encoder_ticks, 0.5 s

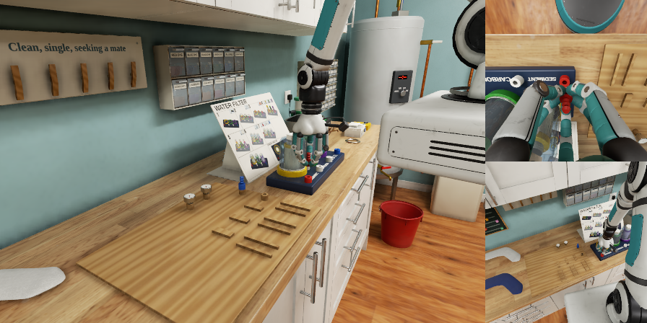R joints 17 35 121 0 24 -64, 475 -122 108, 0 0 -100, 68 73 0, 15, tips 0 -14 145, 13 -5 146, 9 13 146, -10 13 147, -15 -5 146. Torso joints 889. Base. Camera 20 645 416, 66 -68 -33, -72 -69 -3
2237,2443,3430,2053,2320,1320,15,0,-14,145,13,-5,146,9,13,146,-10,13,147,-15,-5,146,889,0,0,2048

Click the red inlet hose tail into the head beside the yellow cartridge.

2239,2447,3425,2046,2320,1324,16,0,8,130,-19,8,120,-13,-15,119,12,-16,118,17,6,120,889,0,0,2048
